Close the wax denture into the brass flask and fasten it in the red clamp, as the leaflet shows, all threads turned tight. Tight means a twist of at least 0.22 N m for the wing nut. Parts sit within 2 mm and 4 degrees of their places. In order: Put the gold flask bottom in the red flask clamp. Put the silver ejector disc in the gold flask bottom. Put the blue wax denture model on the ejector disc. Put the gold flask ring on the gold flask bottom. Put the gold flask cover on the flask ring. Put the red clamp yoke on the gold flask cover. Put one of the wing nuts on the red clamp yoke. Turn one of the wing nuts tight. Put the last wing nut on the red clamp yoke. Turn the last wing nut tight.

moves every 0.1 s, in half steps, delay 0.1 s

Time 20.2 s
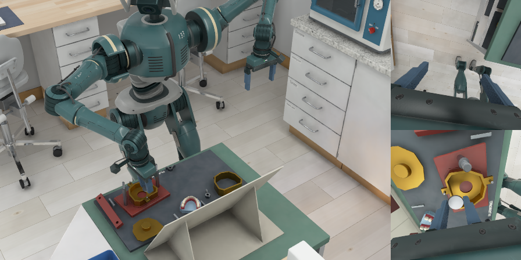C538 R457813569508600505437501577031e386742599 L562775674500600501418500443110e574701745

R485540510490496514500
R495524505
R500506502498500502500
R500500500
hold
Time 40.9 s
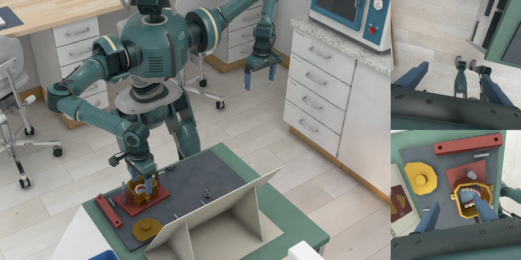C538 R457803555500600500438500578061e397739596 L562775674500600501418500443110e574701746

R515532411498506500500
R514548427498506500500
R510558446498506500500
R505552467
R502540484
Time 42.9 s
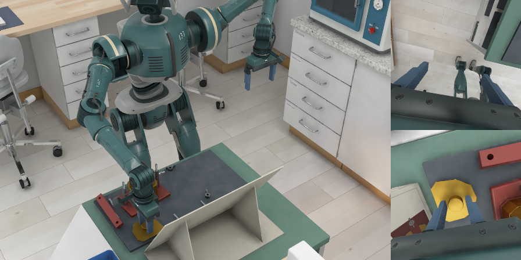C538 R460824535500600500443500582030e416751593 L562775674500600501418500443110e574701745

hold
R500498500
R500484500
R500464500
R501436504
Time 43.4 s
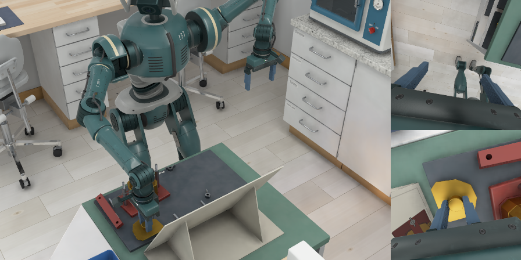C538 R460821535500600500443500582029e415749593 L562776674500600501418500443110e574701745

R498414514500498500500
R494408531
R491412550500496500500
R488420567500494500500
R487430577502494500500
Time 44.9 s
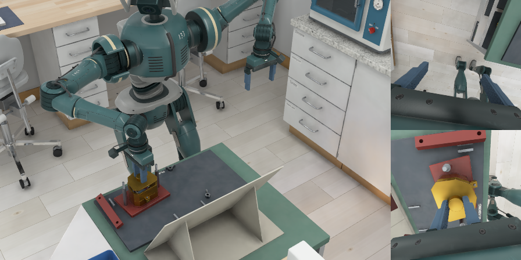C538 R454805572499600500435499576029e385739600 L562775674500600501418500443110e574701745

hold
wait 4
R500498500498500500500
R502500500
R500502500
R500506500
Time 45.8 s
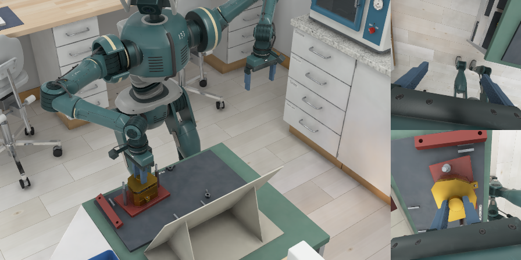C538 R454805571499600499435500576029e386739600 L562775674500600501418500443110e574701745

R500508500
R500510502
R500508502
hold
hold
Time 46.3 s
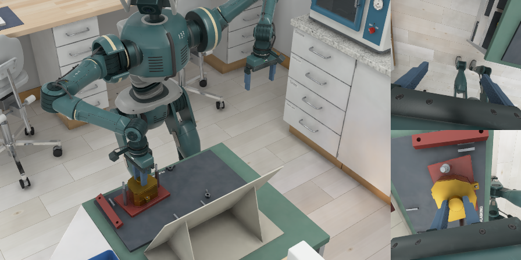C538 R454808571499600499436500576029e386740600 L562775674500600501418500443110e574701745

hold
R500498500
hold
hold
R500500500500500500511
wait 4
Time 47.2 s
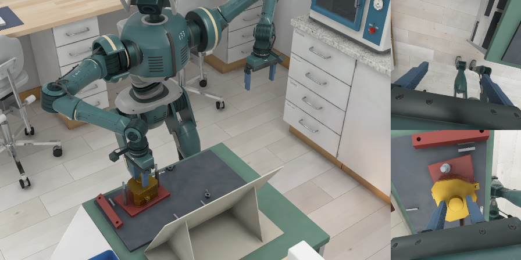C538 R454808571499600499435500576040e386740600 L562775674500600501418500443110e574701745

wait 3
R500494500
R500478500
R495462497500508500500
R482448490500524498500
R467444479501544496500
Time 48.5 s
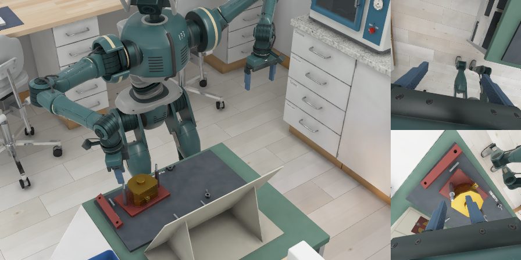C538 R436795560515598509509490599036e373740607 L562775674500600501418500443110e574701746

R442540462527578490500
R451556469529580494500
R466568477532576495500
R484576488532568495500
R498572498526552498500e513514490
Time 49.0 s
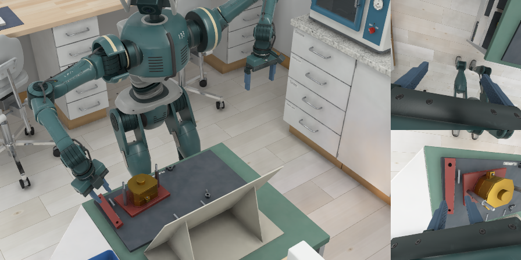C538 R425811553533592520569462562036e373745607 L562775674500600501418500443110e574701746

R507554505512526500500e509508493
R509534505502508500500e505504495
R507516503
R502504500
hold
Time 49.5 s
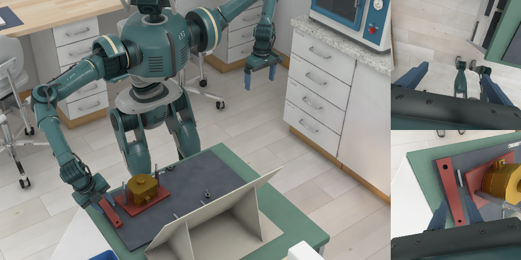C538 R426819553535591521576459551036e375747606 L562775674500600501418500443110e574701745

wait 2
R498510500
R498520502502500502500
R501522504
R505518503
R507514503
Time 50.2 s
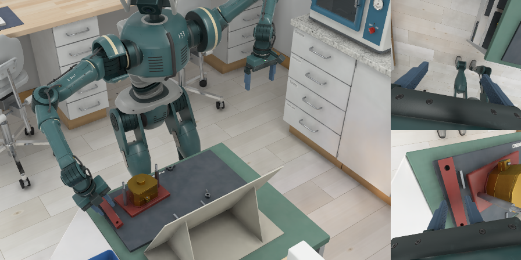C538 R426823554535591522576459551036e376748605 L562775674500600501418500443110e574701745

R505510503500500500464
hold
hold
hold
hold
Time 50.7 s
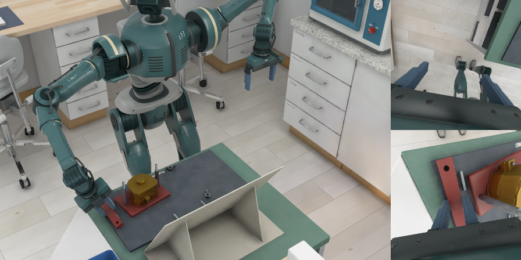C538 R427825554535591522576459551026e376748605 L562775674500600501418500443110e574701745

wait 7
R500496500
R500484500
R502464500
R502438500
R502418502498498500500
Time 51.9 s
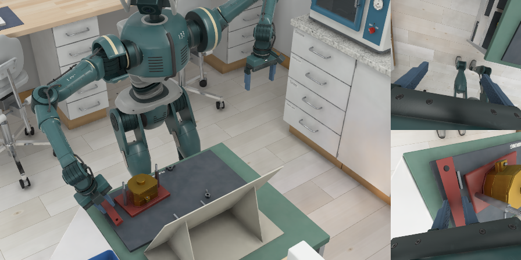C538 R427817554535591522576459551026e374746606 L562775674500600501418500443110e574701745

R505414503493490505500
R509420505485480508500
R511430506477460509500
R513438508475444508500
R520444513477438505500
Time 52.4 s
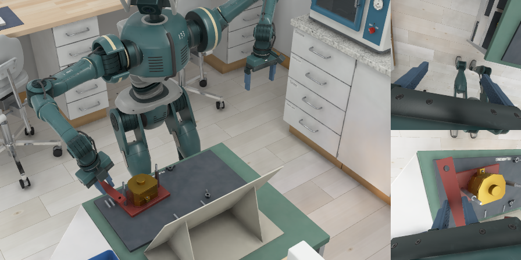C538 R429797556523596515560474576026e372741608 L562775674500600501418500443110e574701745

R527448516477436505500
R533458521479436509500e515478492
R540466526481434511500e521476489
R545478530483434511500
R547488531488436512500
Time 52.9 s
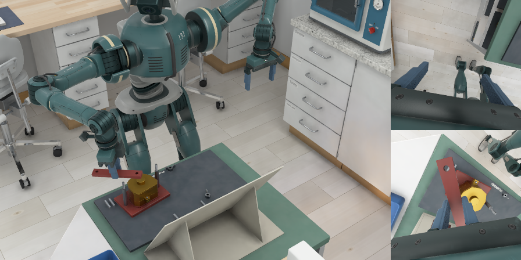C538 R439787562508600505504495600026e376736606 L562776674500600501418500443110e574701745

R549496533490434512500
R549506533493434509500
R545516532497436505500
R540524526500440500500
R527528518500454498500e517502491
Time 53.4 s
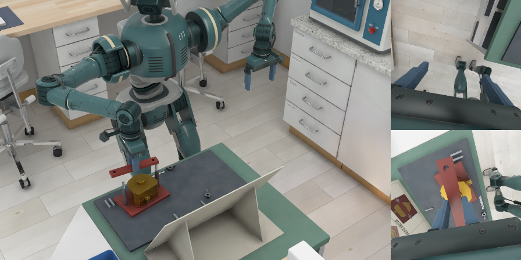C538 R452790570500600500445500584026e384735601 L562775674500600501418500443110e574701746

R514528510500474500500e506498497
R507516505500488500500
hold
hold
hold
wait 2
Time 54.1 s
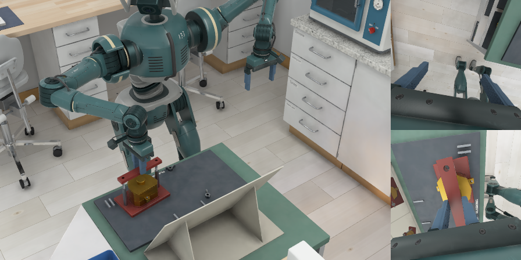C538 R454795572500600500435500576026e385735601 L562775674500600501418500443110e574701745

R498498500
R498500500
R500504498
R500506500500498500500
R500508500
R500510500
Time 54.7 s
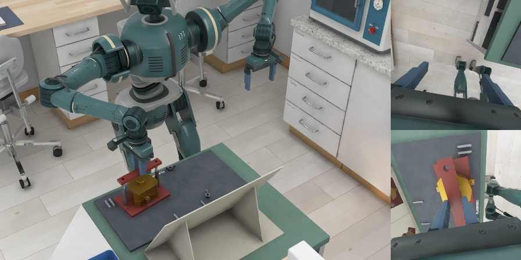C538 R454796572500600500434500575026e385736601 L562775674500600501418500443110e574701745

R500510500
R500508500
R500508500
R500508502
R500508502
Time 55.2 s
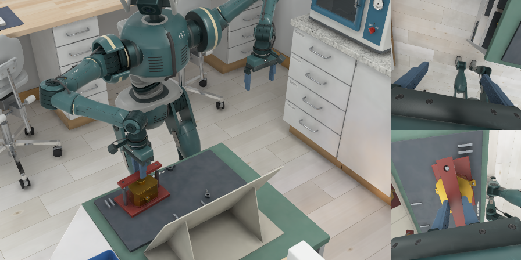C538 R454800571500600500434500575026e385737600 L562775674500600501418500443110e574701745

R500508500
R500508500
R500510500
R500510500
R500508500
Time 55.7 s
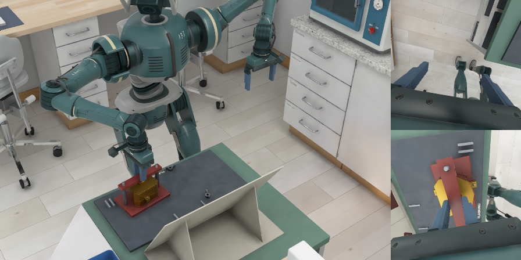C538 R454803571500600500434500575026e385738600 L562775674500600501418500443110e574701745

hold
hold
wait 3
R500502502500500500512
hold
hold
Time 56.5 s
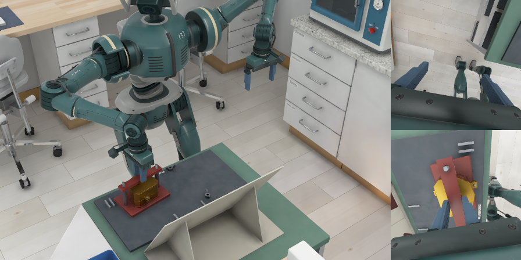C538 R454804572500600500434500575035e385738600 L562775674500600501418500443110e574701745

hold
R500490500
R500474500
R508464499500500500492
R522462501
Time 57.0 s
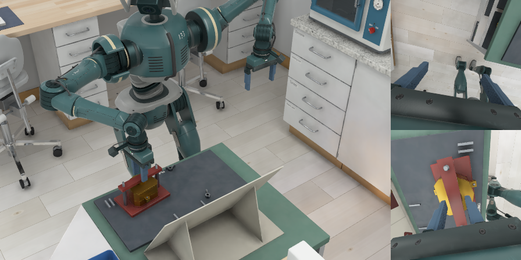C538 R454800572500600500434500575038e385737600 L562775674500600501418500443110e574701745

R545474501500492500500
R569494502500478500500
R585516504500468500500
R591530503500464500500e588502477
R593540502500464500500e590506483
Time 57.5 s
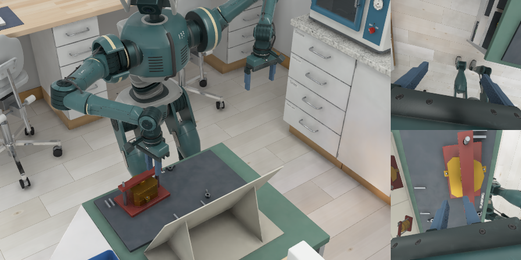C538 R471798572500600500422500563030e403736595 L562775674500600501418500443110e574700745

R593546502500464500500
R591550503500464500500
R591550503498462498500
R587550501498462498500
R583550502500464498500
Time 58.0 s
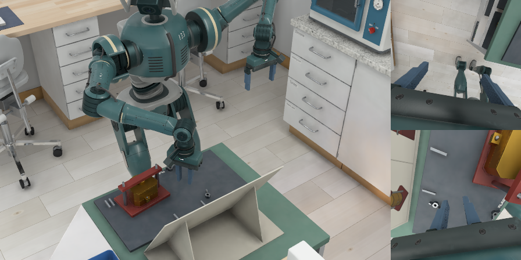C538 R496811573499600500405500531030e429743594 L562775674500600501418500443110e574701745

R573542501500472498500
R553530502498482500500
R530516500498492500500
R512508498
hold
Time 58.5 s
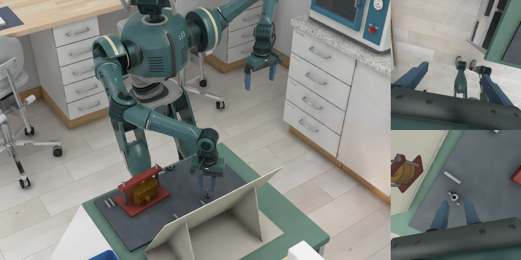C538 R511820574499600500401499513030e442748597 L562775674500600501418500443110e574701745

hold
hold
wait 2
R500498498
hold
hold
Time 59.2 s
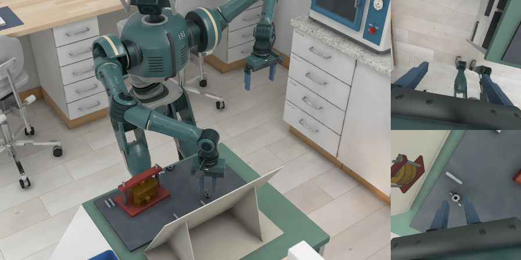C538 R511819573500600500401500514030e442748597 L562775674500600501418500443110e574701746

hold
R500512500
R500522500
R500528502
R500528502
R500522500
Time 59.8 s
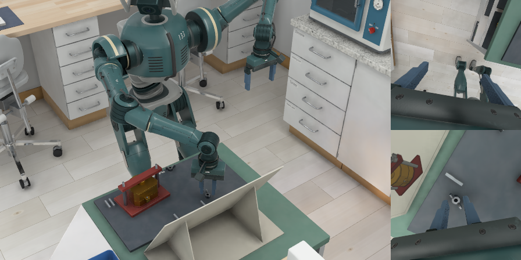C538 R511824573499600500401500514030e443751597 L562775674500600501418500443110e574701746

R500512498
R500506500
hold
hold
R500500500500500500470
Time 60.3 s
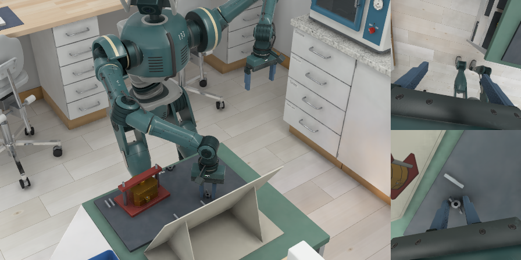C538 R511827573499600499401500514030e443752597 L562775674500600501418500443110e574701745

hold
hold
hold
hold
hold
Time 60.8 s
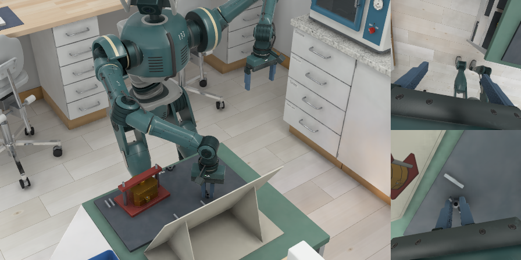C538 R511827573499600499401500514016e443752597 L562775674500600501418500443110e574701745

R500496500
R498484500
R494466501
R476446504500508500500
R457430508502516500500
R439428509502524500500e427452484
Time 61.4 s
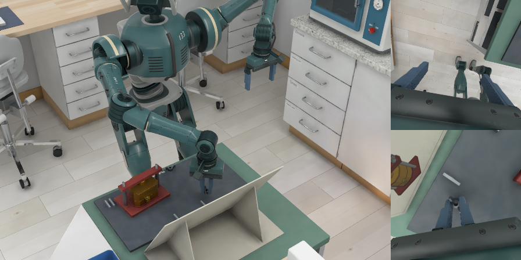C538 R507818574500600499402500518016e435745595 L562776674500600501418500443110e574701746

R425434511500530500500e417452488
R417440512500532500500e410460493
R413446515502532502500e409470499
R411452515502532502500e408476506
R409456513502532502500e411482511
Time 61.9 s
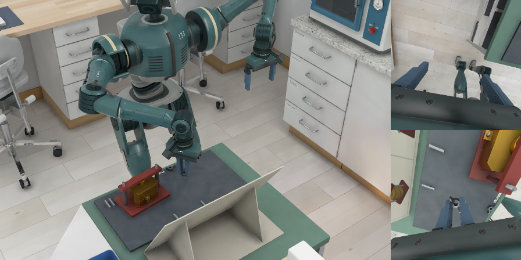C538 R486800577500600499410501544016e411735594 L562775674500600501418500443110e574700745

R411464513502530502500e412486517
R419476512500526502500
R441492509500518500500
R464504505500510500500
R484506502
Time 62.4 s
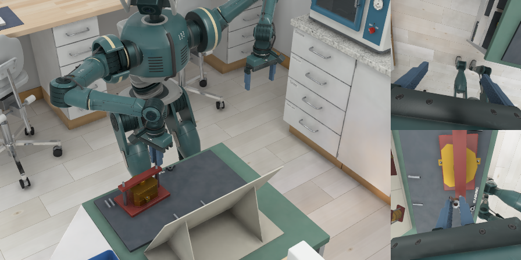C538 R466794580501600500422501563016e392734598 L562775674500600501418500443110e574701746

hold
hold
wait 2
R502502502
R505504505
R505504507
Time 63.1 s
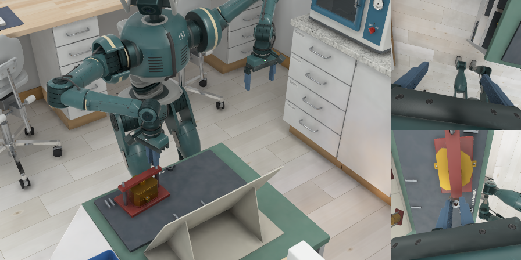C538 R465795581500600499423500564016e392734598 L562775674500600501418500443110e574701746

R507504509
R507504509
R505504507
R503508504
R502510500
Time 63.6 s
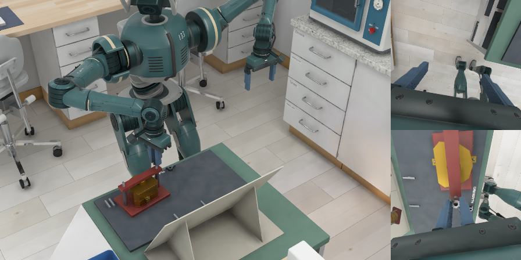C538 R467796583500600499423500564016e393735598 L562775674500600501418500443110e574701746

R500510500
R500512500
R500512500
R500510500
R500510500
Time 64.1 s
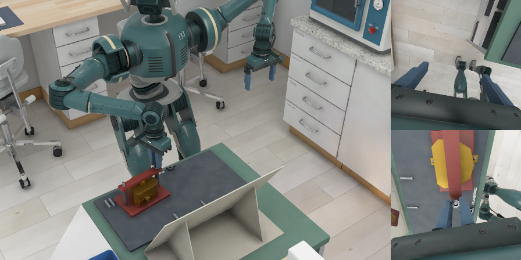C538 R467799583500600499423500564016e394736597 L562775674500600501418500443110e574701746

hold
R500504500
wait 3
R500504500500546500500
R500504500500592500500e504496499
R500504500500610500500
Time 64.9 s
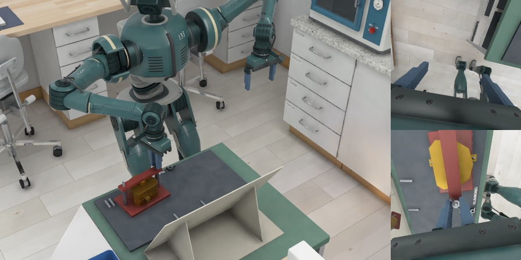C538 R467800583500600499440500580016e394736597 L562775674500600501418500443110e574701745

R500504500498606500528
R500504500498566500500
hold
hold
hold
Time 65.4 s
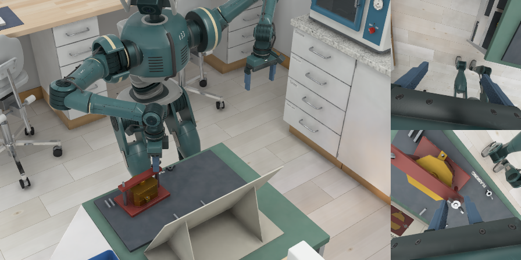C538 R467800583499600499496501600043e394736597 L562776674500600501418500443110e574701745

hold
R504498497
R521488489502494500500
R537480478502486500500
R536486472500484500500
